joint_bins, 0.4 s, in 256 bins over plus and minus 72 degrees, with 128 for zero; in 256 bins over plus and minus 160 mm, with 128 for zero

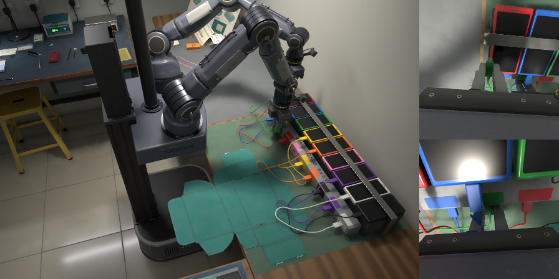R joints -13 49 -16 104 -15 32 16, 451 -183 38, -3 0 -100, 0 -100 0, 15. L joints -19 66 23 61 -40 72 48, 548 -67 146, -1 0 -100, -1 -100 0, 12. Torso joints 550. Base. Camera -100 -1078 998, 20 68 -71, 96 -29 -2

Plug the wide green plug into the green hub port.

128 128 128 129 128 127 128 0 128 128 128 128 128 128 128 0 128 128 128 128
